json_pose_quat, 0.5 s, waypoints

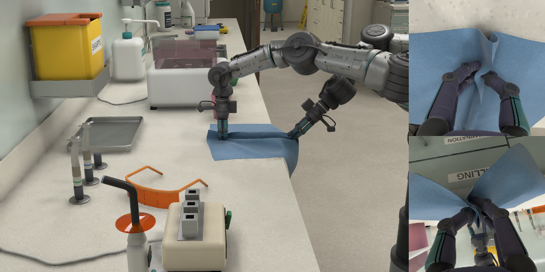R 313 165 18, 45 57 -69, -71 69 11, 0, tips 0 -2 95, 8 -1 98, -8 0 98. L 454 292 12, 0 0 -100, 71 -70 0, 0, tips 0 8 97, 8 -1 98, -8 -2 97. Camera -462 1223 474, 69 -65 -33, -69 -72 -2
{"right": {"position": [0.313, 0.165, 0.018], "rotation": [0.340, -0.339, 0.855, 0.197], "gripper": 0.000, "thumb": [0.000, -0.002, 0.095], "index": [0.008, -0.001, 0.098], "middle": [-0.008, 0.000, 0.098]}, "left": {"position": [0.454, 0.292, 0.012], "rotation": [0.000, -0.923, -0.385, 0.000], "gripper": 0.000, "thumb": [0.000, 0.008, 0.097], "index": [0.008, -0.001, 0.098], "middle": [-0.008, -0.002, 0.097]}}

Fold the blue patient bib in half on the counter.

{"right": {"position": [0.314, 0.165, 0.018], "thumb": [0.000, 0.026, 0.068], "index": [0.008, -0.028, 0.074], "middle": [-0.008, -0.027, 0.074]}, "left": {"position": [0.454, 0.291, 0.009], "rotation": [0.000, -0.923, -0.384, 0.002], "thumb": [0.000, -0.024, 0.068], "index": [0.008, 0.024, 0.076], "middle": [-0.008, 0.024, 0.077]}}
